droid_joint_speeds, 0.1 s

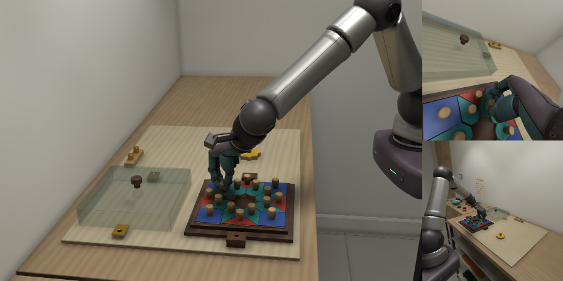R joints -30 39 -9 85 -39 58 106, 598 114 68, 1 -2 -100, 48 -88 2, 10, tips 15 34 124, 24 57 125, 6 60 125, -10 42 56, -22 42 51. Torso joints 643. Base. Camera 684 1126 626, -6 -92 -40, -100 8 -4

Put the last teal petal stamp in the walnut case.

[0.01, 0.05, -0.01, 0.00, -0.01, -0.05, 0.02, 1.00, 0.000, 0.000, 0.000, 0.000, 0.000, 0.000, 0.002, -0.011, -0.010, 0.000, 0.000, 0.000, 0.000, 0.000, 0.000, 0.000, 0.000, 0.000, 0.00]
